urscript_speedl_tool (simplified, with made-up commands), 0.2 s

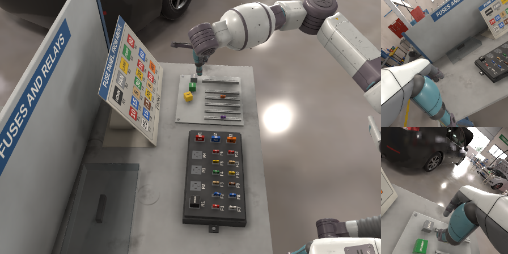R 55 815 980, 1 100 5, 21 -5 98, 23, tips 22 28 153, 22 89 155, 8 54 93. L 244 617 155, 0 100 0, 100 0 -4, 119, tips 22 14 152, 30 -130 154, 6 -130 154. Camera 905, 1 77 63, 100 -1 0

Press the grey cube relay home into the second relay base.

right: speedl(in_tool([0.000, 0.000, 0.000, 0.00, 0.00, 0.00]), a=5)
right: rq_move(206)
right: set_thumb([0.000, 0.000, 0.000])
right: set_index([0.000, 0.000, 0.000])
right: set_middle([0.000, 0.000, 0.000])
left: speedl(in_tool([0.000, 0.000, 0.000, 0.00, 0.00, 0.00]), a=5)
left: rq_move(0)
left: set_thumb([0.000, 0.000, 0.000])
left: set_index([0.000, 0.000, 0.000])
left: set_middle([0.000, 0.000, 0.000])
